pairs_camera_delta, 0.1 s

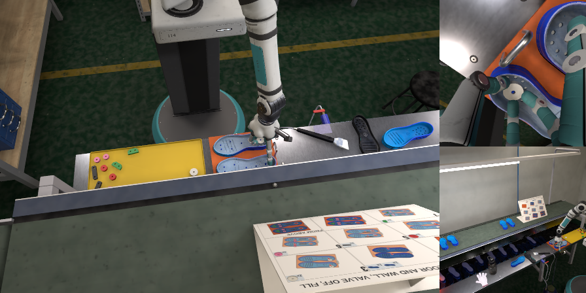R 160 -30 1119, 0 44 90, -100 -5 3, 26, tips 0 -20 147, 101 -33 139, 13 18 147, -12 17 146, -104 -34 137. Base. Camera 1035, 0 -43 -90

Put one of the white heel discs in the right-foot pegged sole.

position x=+0 y=+1 z=+1 grip=+1 thumb thumb_x=+0 thumb_y=-1 thumb_z=+0 index index_x=+0 index_y=+0 index_z=+0 middle middle_x=+0 middle_y=+1 middle_z=+0 ring ring_x=+0 ring_y=+1 ring_z=+0 little little_x=+0 little_y=+0 little_z=+0
